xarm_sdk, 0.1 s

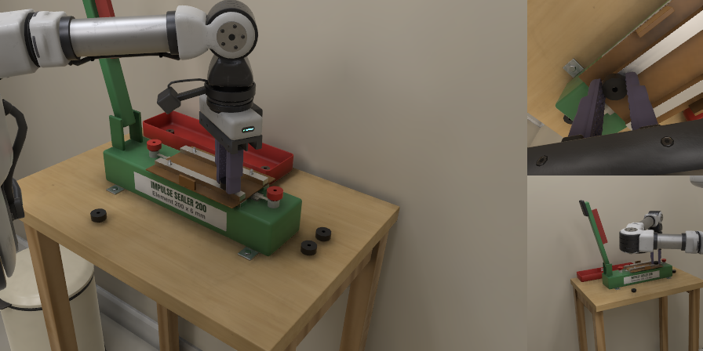R 669 -4 95, 0 0 -100, 58 81 0, 23. Base. Camera 76 -327 487, 79 36 -49, 43 -90 5
arm.set_servo_cartesian([668.8, -4.4, 95.3, 179.9, -0.1, 144.6])
arm.set_gripper_position(176)
base.move(0.0, 0.0, 0.0)

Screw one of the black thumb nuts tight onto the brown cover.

arm.set_servo_cartesian([668.8, -4.2, 95.4, 180.0, 0.0, 144.6])
arm.set_gripper_position(254)
